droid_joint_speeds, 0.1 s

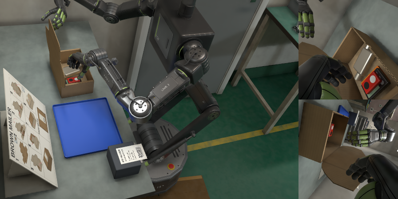R joints 35 38 10 74 97 -98 -139, 550 -367 985, 79 44 -42, -49 87 0, 69, tips 15 5 124, 21 89 126, 4 88 125, -12 89 122, -28 91 109. L joints 66 25 -71 103 65 -59 -22, 473 -71 925, 34 -2 -94, -1 100 -3, 52, tips 15 -13 124, 21 -81 126, 4 -81 126, -12 -81 122, -27 -83 109. Torso joints 408. Base. Camera 776 1087 2112, -36 -58 -73, -92 34 19

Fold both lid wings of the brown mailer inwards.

[0.00, 0.00, 0.00, -0.02, 0.00, 0.00, -0.01, 0.28, 0.000, 0.000, 0.000, 0.000, 0.000, 0.000, 0.000, 0.000, 0.000, 0.000, 0.000, 0.000, 0.000, 0.000, 0.000, -0.16, 0.94, 0.16, 0.94, -0.07, 0.47, -0.54, 0.45, 0.000, 0.000, 0.000, 0.000, 0.000, 0.000, 0.000, 0.000, 0.000, 0.000, 0.000, 0.000, 0.000, 0.000, 0.000, 0.000, 0.000, 0.000, 0.00]
